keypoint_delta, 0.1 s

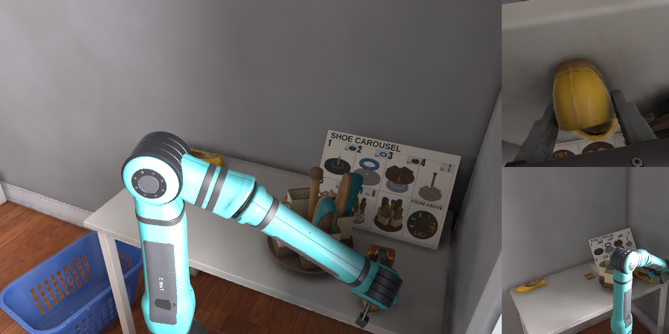R 332 899 785, 21 78 59, -95 0 33, 55. Camera 925, 0 53 85, 100 0 0

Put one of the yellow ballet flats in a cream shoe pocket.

R501492502496501501505501498
